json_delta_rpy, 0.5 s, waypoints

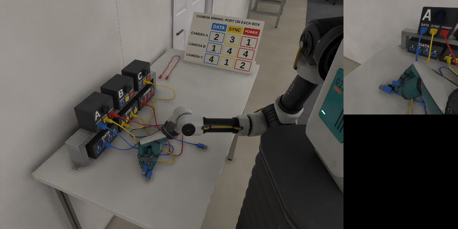R 468 -257 15, 17 52 -83, 95 -32 0, 3, tips 15 33 125, 16 58 126, 6 45 62, -10 43 56, -22 41 51. Base. Camera 398 350 722, -3 -79 -62, -100 3 1

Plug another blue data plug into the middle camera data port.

{"arm": {"position": {"x": 9.5, "y": -4.3, "z": 11.2}, "rotation": {"roll": -0.3, "pitch": 0.1, "yaw": 0.0}, "grip": 0.00, "thumb": {"thumb_x": 1.0, "thumb_y": 11.2, "thumb_z": -3.6}, "index": {"index_x": 2.3, "index_y": -11.0, "index_z": -3.9}, "middle": {"middle_x": 0.0, "middle_y": 0.0, "middle_z": -0.2}, "ring": {"ring_x": -0.1, "ring_y": 0.3, "ring_z": -0.2}, "little": {"little_x": 0.7, "little_y": -0.8, "little_z": 0.6}}, "base": {"forward": -0.1, "left": -0.2, "turn_left": 0.0}}
